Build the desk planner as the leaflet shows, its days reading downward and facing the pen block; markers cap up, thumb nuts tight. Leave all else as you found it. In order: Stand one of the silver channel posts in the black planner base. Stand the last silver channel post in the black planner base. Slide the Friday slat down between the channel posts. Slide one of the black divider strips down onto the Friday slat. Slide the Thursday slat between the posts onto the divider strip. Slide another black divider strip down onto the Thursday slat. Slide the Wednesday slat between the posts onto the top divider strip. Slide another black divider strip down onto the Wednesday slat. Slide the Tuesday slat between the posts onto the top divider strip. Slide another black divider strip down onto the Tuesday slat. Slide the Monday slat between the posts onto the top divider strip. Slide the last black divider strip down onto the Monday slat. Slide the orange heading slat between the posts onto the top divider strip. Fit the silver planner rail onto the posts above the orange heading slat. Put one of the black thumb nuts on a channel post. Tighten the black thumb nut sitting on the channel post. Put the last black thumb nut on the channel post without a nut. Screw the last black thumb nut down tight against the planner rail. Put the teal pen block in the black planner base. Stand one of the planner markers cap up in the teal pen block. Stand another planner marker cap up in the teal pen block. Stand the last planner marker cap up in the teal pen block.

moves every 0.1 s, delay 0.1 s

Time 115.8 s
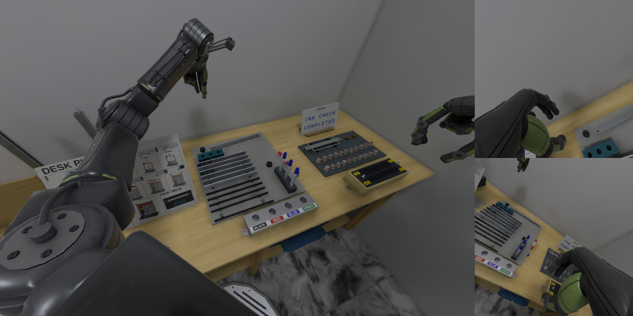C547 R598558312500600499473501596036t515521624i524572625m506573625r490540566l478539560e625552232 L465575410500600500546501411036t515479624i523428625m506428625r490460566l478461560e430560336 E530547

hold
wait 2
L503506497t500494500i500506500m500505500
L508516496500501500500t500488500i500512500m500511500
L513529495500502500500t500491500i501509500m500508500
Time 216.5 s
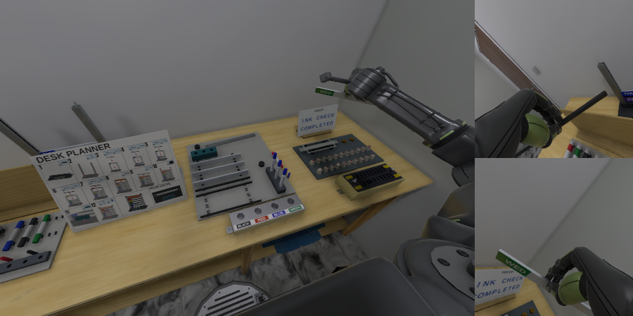C547 R604574403527584547542445572000t515540623i524553625m506553625r490543556l478542551e617559295 L309568308464592518583540460000t515459623i524446625m506447624r490457556l478458551e367550216 E483547

hold
hold
B499505495
B498515485
R499498498 L499500498500500499500 B497527474
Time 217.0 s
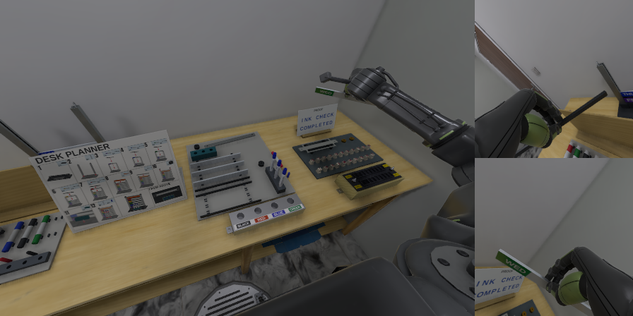C547 R603574403527584547543446572000t515540623i524553625m506553625r490543556l478542551e616559296 L309567307464592518582540460000t515459623i524446625m506447624r490457556l478458551e367550215 E483547

B497538464
L494502496 B496547456
R496496498500500499500 B495553450
R499499499 B495557446
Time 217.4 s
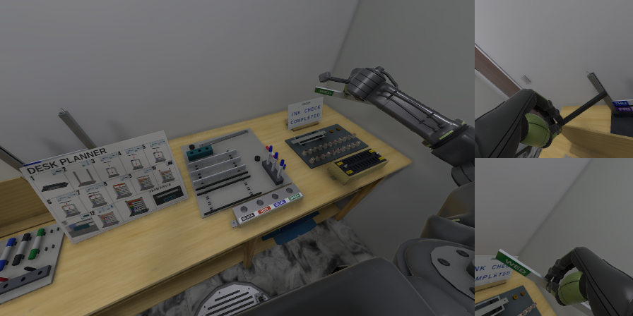C547 R603574403528584547542445572000t515540623i524553625m506553625r490543556l478542551e617559299 L308568307465592518583539460000t515459623i524446625m506447624r490457556l478458551e369550214 E483547

Rt509547467i492471482 B496558445
Lt505457471m498528478 B496556446
B496553449
B496547455
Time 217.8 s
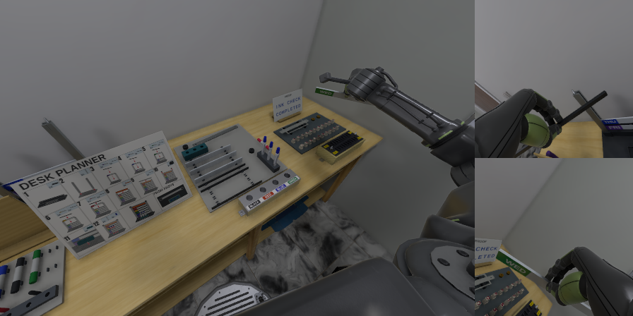C547 R604574403528584547542445572000t515540623i524553625m506553624r490543556l478542551e618559300 L309568308465592518583539460000t515460623i524446625m506447624r490457556l478458551e370550215 E483547

B497539463
B497530471
B498519482
B499508492
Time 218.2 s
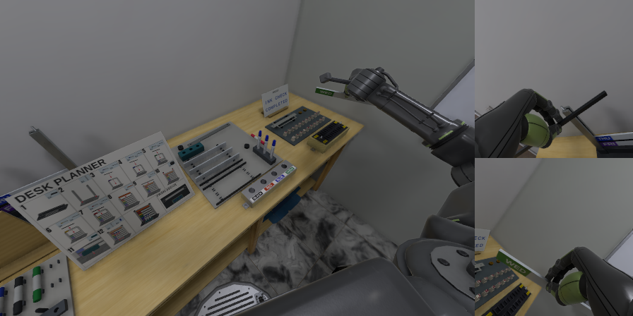C547 R604573404528584547542445572000t515540623i524553625m506553624r490543556l478542551e618559297 L310568308465592518583539460000t515460623i524446625m506447624r490457556l478458551e370550217 E483547

B497506492
B491515483
B484528469
B478539458
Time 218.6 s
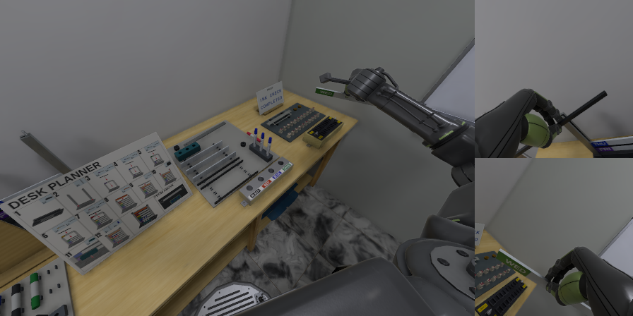C547 R603576402527584546543446573000t515540623i524553625m506553624r490543556l478542551e615559296 L309567307464592517583540460000t515460623i524446625m506447624r490457556l478458551e366549213 E483547

B474547450
B472553445
B471555441
B472554441
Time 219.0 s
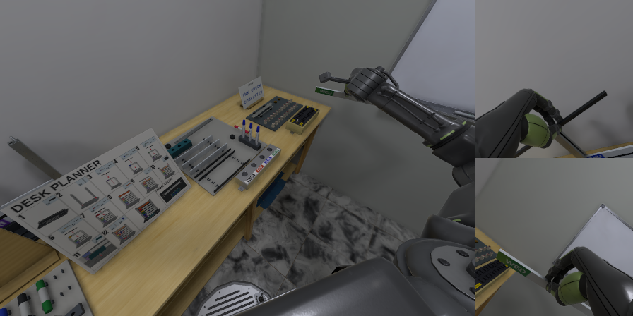C546 R603573403528583547542445572000t515540623i524553625m506553624r490543556l478542551e617559301 L309568307465592518583539461000t515460623i524446625m506447624r490457556l478458551e370550216 E483547

B474551444
B476545451
B480536460
B485526471
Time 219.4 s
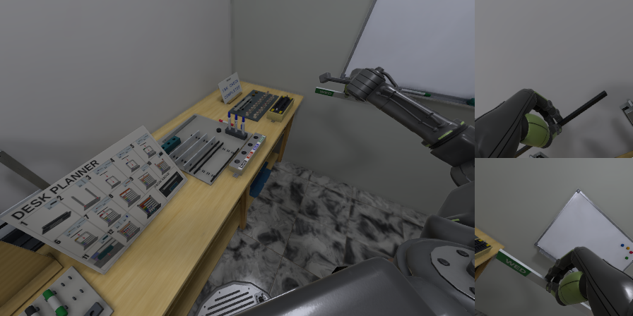C546 R604573404528584547542445572000t515540623i524553625m506553624r490543556l478542551e618559300 L310568308465592518583539460000t515460623i524446625m506447624r490457556l478458551e370550217 E483547

B492515483
hold
hold
hold
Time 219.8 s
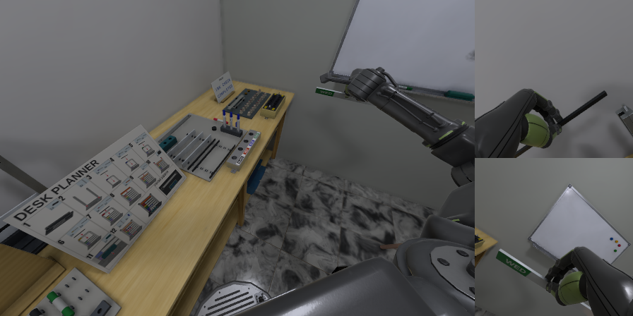C546 R604573404528584547542445572000t515540623i524553625m506553624r490543556l478542551e617559296 L310568308465592518583539460000t515460623i524446625m506447624r490457556l478458551e368550218 E483547

hold
hold
hold
hold
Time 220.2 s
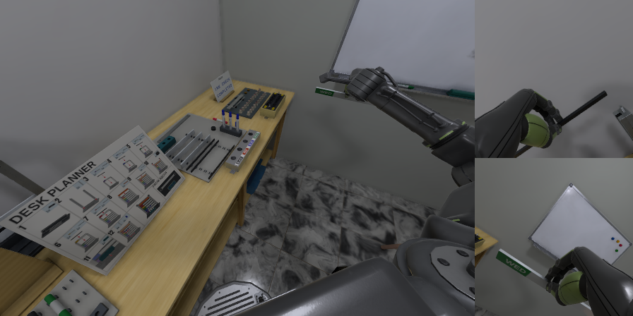C547 R604574403528584547542445572000t515540623i524553625m506553624r490543556l478542551e616559295 L309568307465592518583539460000t515460623i524446625m506447624r490457556l478458551e367550216 E483547

hold
hold
hold
E504499
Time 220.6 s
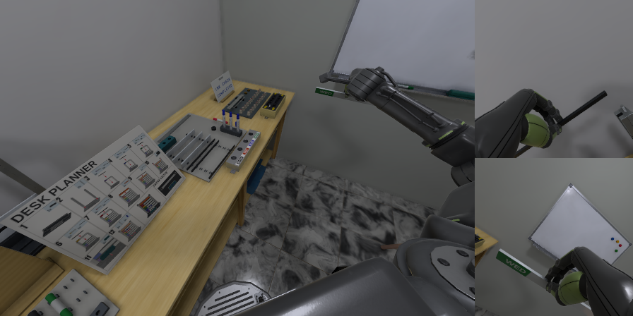C547 R604574403528584547542445572000t515540623i524553625m506553624r490543556l478542551e616559295 L309568308465592518583539460000t515460623i524446625m506447624r490457556l478458551e367550216 E483547

E521496
E550490
Rt508546467 E583483
E613476
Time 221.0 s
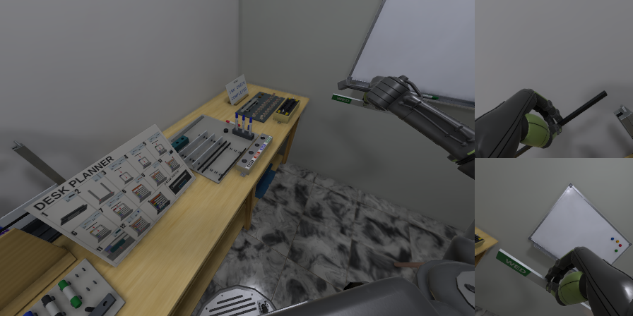C545 R624574389534584543551445566000t515540623i524553625m506553624r490543556l478542551e624560280 L320568330467592522577539450000t515460623i524446625m506447624r490457556l478458551e366550232 E490545

E635471
E648468
E649468
E639471
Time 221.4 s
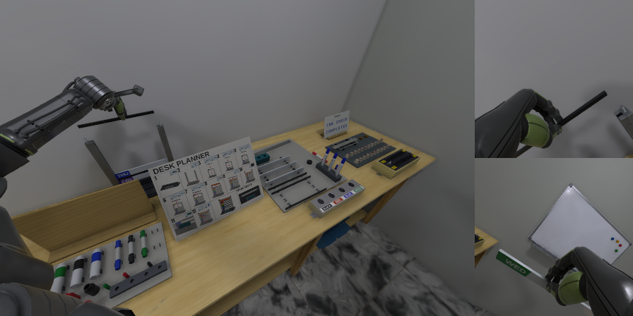C538 R691577294552584518579445528000t515540623i524553625m506553625r490543556l478542551e631562203 L404571411485592536538539416000t515460623i524446625m506447624r490457556l478458551e389553304 E523538

E619475
E590481
E555488
hold
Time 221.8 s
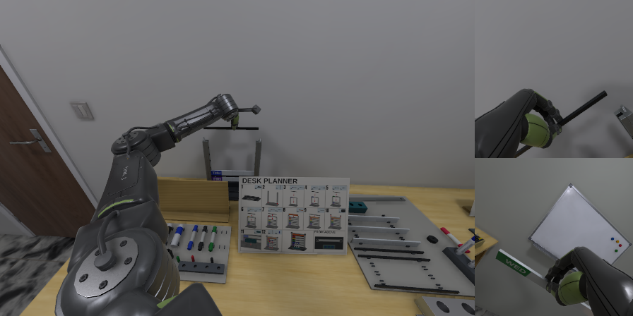C532 R699579193554584491583445487000t515540623i524553625m506553624r490543556l478542551e603565143 L503573434504592539493539408000t515460623i524446625m506447624r490457556l478458551e439555347 E551532

hold
hold
hold
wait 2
L500503500498500500500
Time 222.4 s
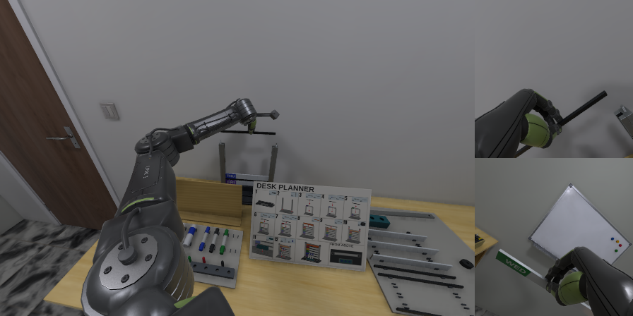C531 R696579182553584488582445482000t515540623i524553625m506553625r490543556l478542551e598565137 L515574433506592539487539409000t515460623i524446625m506447624r490457556l478458551e446555350 E555531

L500509502495501500500
L501515504492501501500
Rt508546468i492470481 L502519505491501502500
L503517504492501501500
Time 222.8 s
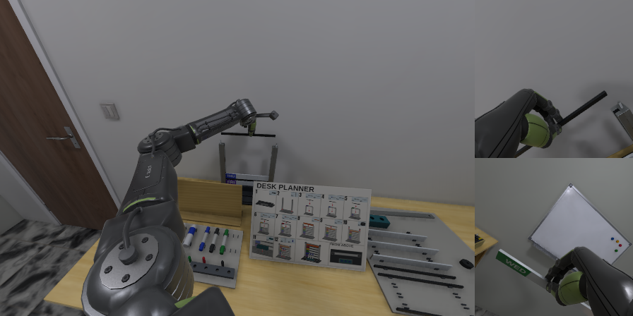C531 R696579182553584488582445482000t515540623i524553625m506553625r490543556l478542551e598565137 L516578434506594532487533406000t515460623i524446625m506447624r490457556l478458551e448555351 E555531

L501511502494501500500
L500505500497500500500
hold
L499499499500500500500
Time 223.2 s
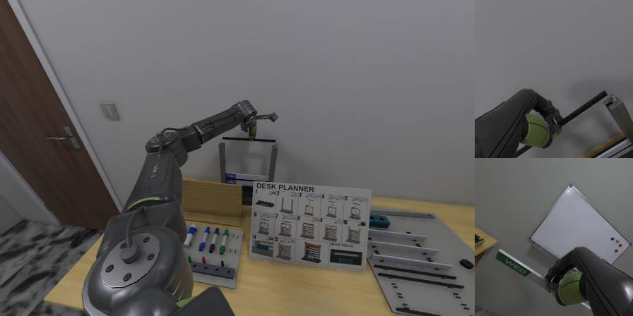C531 R696579182553584488582445482000t514540623i524553625m506553624r490543556l478542551e597565136 L517584435505597523485524404000t515460623i524446625m506447624r490457556l478458551e451556351 E555531

hold
hold
L499500498504500500500
L498501497509500500500
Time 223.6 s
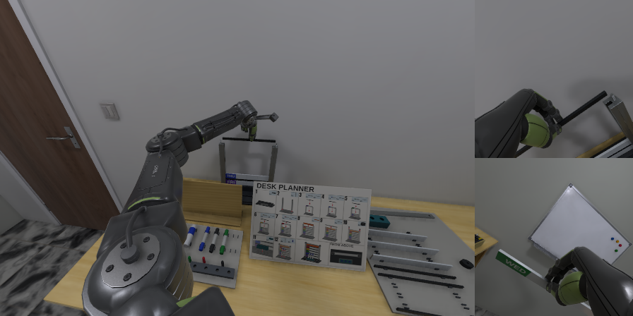C531 R696579182553584488582445482000t514540623i524553625m506553624r490543556l478542551e598565137 L517584435505597524485524404000t515460623i524446625m506447624r490457556l478458551e452556352 E555531

L496502496512500500500
L497502495514500499500
L497503495515500499500
L498503495515501499500
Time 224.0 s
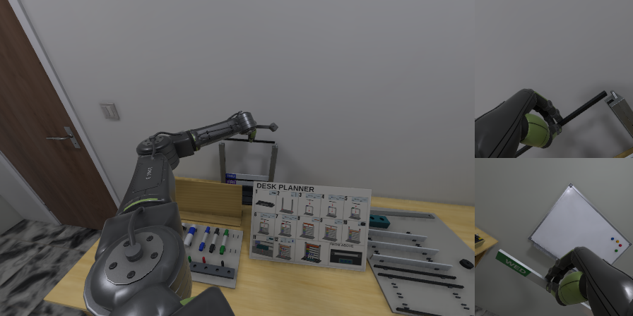C531 R696579182553584488582445482000t514540623i524553625m506553624r490543556l478542551e598565137 L516585434505591542486542410000t515460623i524446625m506447624r490457556l478458551e446558350 E555531

L498503495513501499500
L499502496510500499500
L499503498506500499500
L499505499502500500500
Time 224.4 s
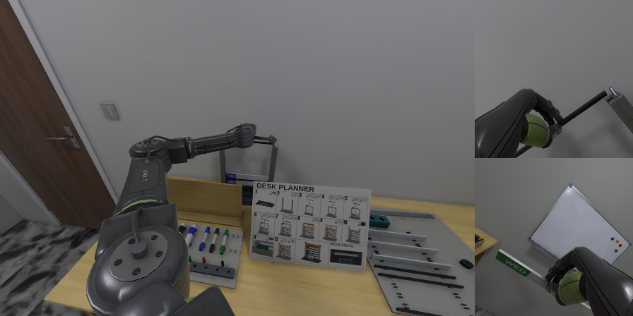C531 R696579182553584488582445482000t514540623i524553625m506553624r490543556l478542551e598565137 L516586433507582557486557419000t515460623i524446625m506447624r490457556l478458551e441559348 E555531

L498506499
L499505499
L501503499
L504501499
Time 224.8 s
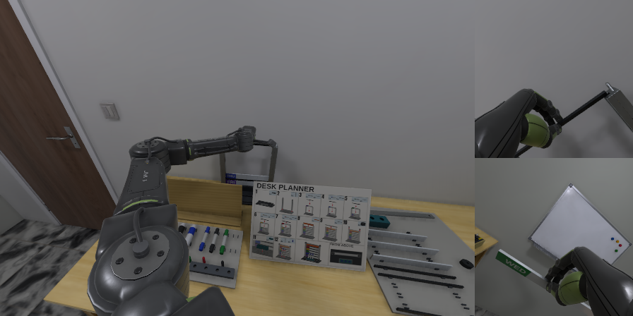C531 R696579182553584488582445482000t514540623i524553625m506553624r490543556l478542551e598565137 L516589433507582557486558420000t515460623i524446625m506447624r490457556l478458551e441560348 E555531

L503501499500500499500
L500502499500500498500
L497502500499500498500
L497501500497500498500
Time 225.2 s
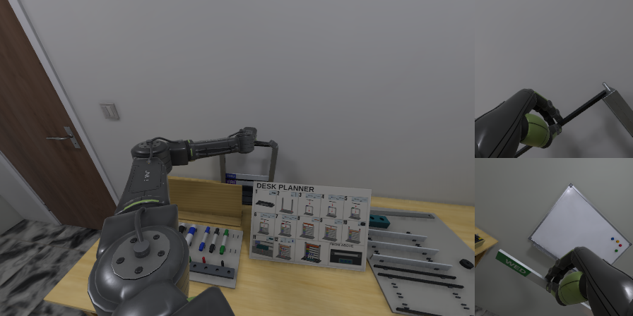C531 R696580182553584488582445482000t514540623i524553625m506553624r490543556l478542551e598565137 L517590433508582557486558420000t515460623i524446625m506447624r490457556l478458551e442560348 E555531

L498500501493500500500
L498500502488500502500
L499500504484500502500
L499500504482500502500
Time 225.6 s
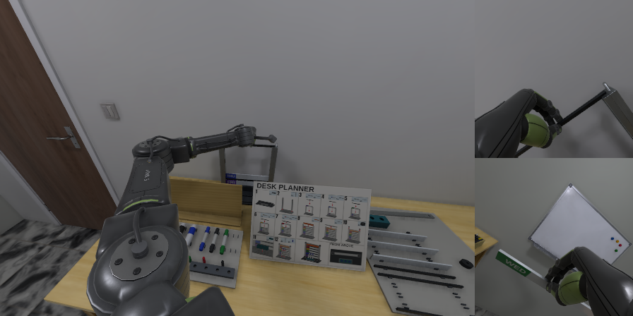C531 R696580182553584488582445482000t514540623i524553625m506553624r490543556l478542551e598565137 L516590434508589546486546413000t515459623i524446625m506447624r490457556l478458551e443560349 E555531

L499501504482500502500
L499501504483500502500
L500499502490500501500
L500498499497500501500
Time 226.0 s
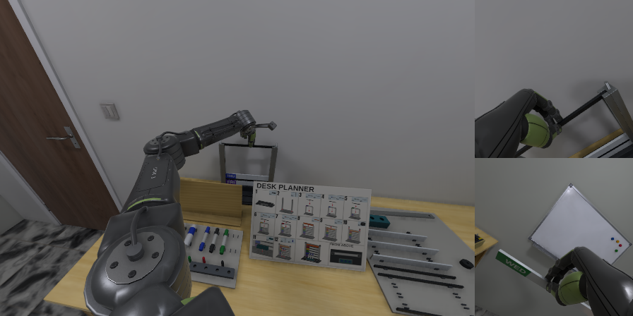C531 R696580182553584488582445482000t514540623i524553625m506553624r490543556l478542551e598565137 L516591434505597522485522404000t515460623i524446625m506447624r490457556l478458551e450558351 E555531

hold
hold
L499500501495500500500
Re501500501 L499503502490500500500e516494504
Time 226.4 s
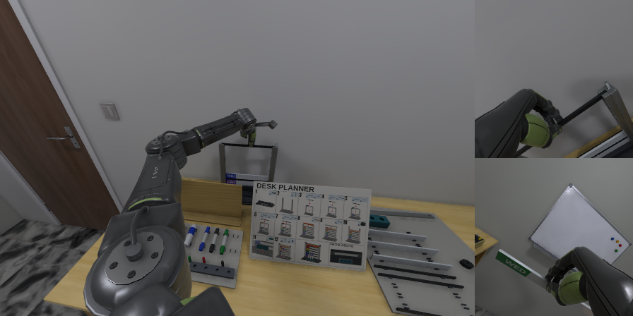C531 R696579182553584488582445482000t514540623i524553625m506553624r490543556l478542551e598565137 L516591434504598520485520403000t515460623i524446625m506447624r490457556l478458551e451558352 E555531

L500511502489500501500
L500519501491500501500
Rt508546469i492469480 L499531500
L498539500498500500500t505457472i493525485m498529477
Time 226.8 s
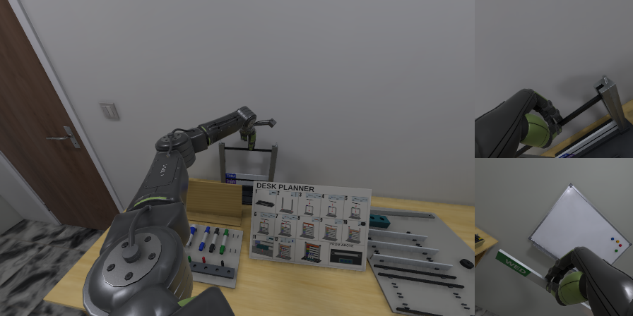C531 R696579182553584488582445482000t514540623i524553625m506553624r490543556l478542551e597565137 L516598435503600505485506401000t515460623i524446625m506447624r490457556l478458551e457557353 E555531

L498544499
L499544499
L500543499501500500500
L500541499
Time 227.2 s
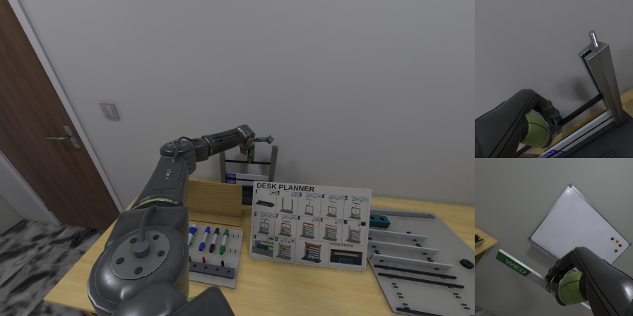C531 R696579182553584488582445482000t514540623i523553625m506553624r490543556l478542551e598564136 L516617435503600504485505401000t515460623i524447625m506447624r490457556l478458551e458562353 E555531

L499534499
L499524499
L499516499
L499509499
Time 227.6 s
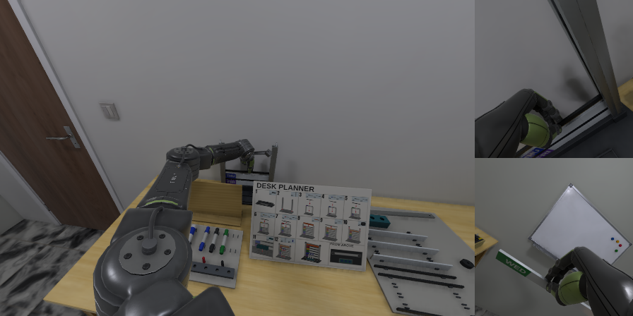C531 R696579182553584488582445482000t514540623i523553625m506553624r490543556l478542551e597565136 L516632435503600504485505401000t515460623i524447625m506447624r490457556l478458551e460568353 E555531

L499503499
L499500499
hold
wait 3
R501494500501500502500 Lt502475489i497513494m499516490
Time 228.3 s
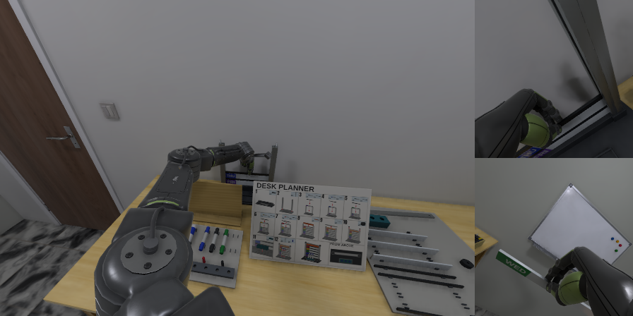C531 R696579182553584488582445482000t514540623i523553625m506553624r490543556l478542551e598565137 L516633435503600505485505401000t515460623i524447625m506447624r490457556l478458551e460569353 E555531

R503488501502500504500 Lt499500500i500501500m500501500
R506482503503499507500 Lt500502500i500498500m500498500
R507479503503499508500 Lt500503499i500496500m500496500
R506481503502499507500 Lt500502499i500496499m500496499
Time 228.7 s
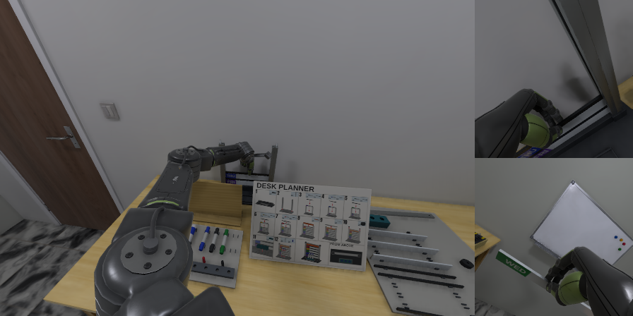C531 R698575182548587490585451481000t514540623i523553625m506553624r490543556l478542551e600564140 L516633435503600505485505401002t515463624i524446625m506446625r490457556l478458551e460569353 E555531

R504486502502500505500 L499498500i500497500
R501491500501500503500 L499490499t500502500m500498500r500501502l500501501e500493501
R499496499 L499481496t500501501i499499501m500499501r500503503l500501504
L497477484t500501501m500499501r500502506l500501503
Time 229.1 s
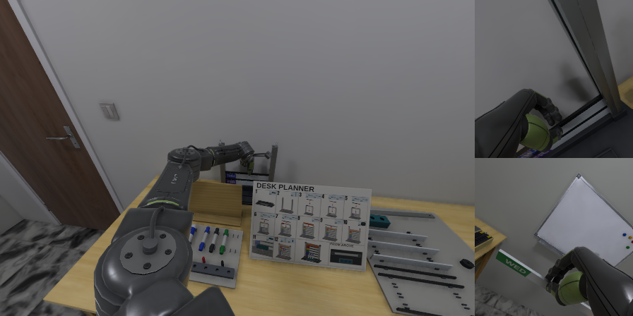C531 R700570183540591493589459480000t514540623i523553625m506553624r490543556l478542551e603563144 L516632435503600505485505401008t515465623i524441625m506442624r490457556l478459551e460568352 E555531

L496478469i500499500m500499501r500501504l501501505
L496477457
L498474452i500499500r500500502l501501504
L503462458499502500500r500500502
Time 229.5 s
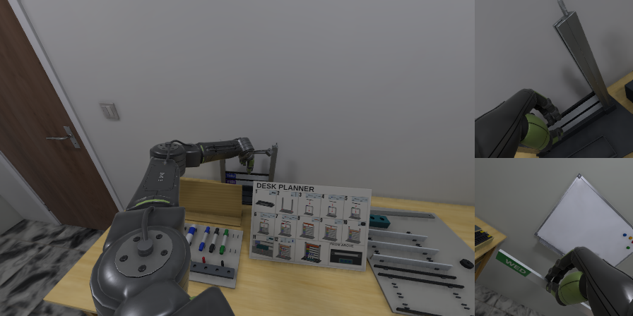C531 R700569184540591493589459480000t514540623i523553625m506553624r490543556l478542551e603563145 L515623423503600505485505401010t515466624i524441625m506441625r490460562l479460557e448563350 E555531

L508450468499503500500r500500502
L512444473499504500500r500500502l500500501
L515444473499504501500r500500502
L520450466499505501500r500500502
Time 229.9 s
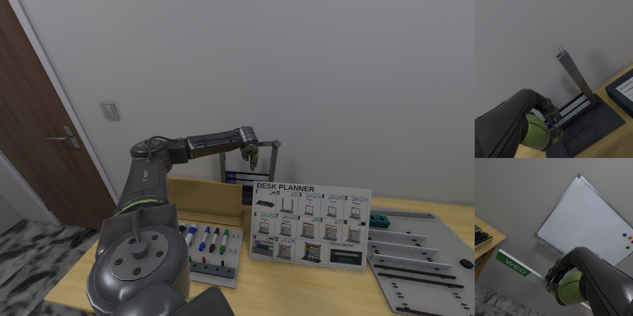C531 R700570184540591493589459480000t514540623i523553625m506553624r490543556l478542551e604563145 L518604408504600505481506402010t515466624i524440625m506441625r490460564l479461559e442559348 E555531

Rt508545470 L525459459499506501500
L528473452499508501500e514492504
L531485448499508500500
L533494446499508500500
